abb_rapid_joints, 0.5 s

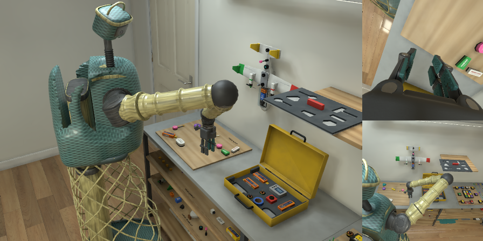R joints 112 33 46 127 -94 -55 -34, 546 -94 124, 1 -1 -100, 84 54 0, 42. Torso joints 792. Base. Camera 81 -1703 1188, 17 87 -46, 98 -20 -2
MoveAbsJ [112.3,32.6,46.3,127.4,-93.8,-54.6,-34.1], vmax, fine, tool0;
g_MoveTo 41.7;
Set_torso [792.1];
Set_base [0.0,0.0,0.0];

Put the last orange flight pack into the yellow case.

MoveAbsJ [109.3,19.5,52.6,127.7,-94.2,-55.1,-24.4], vmax, fine, tool0;
Set_torso [790.6];
Set_base [0.1,0.0,0.0];
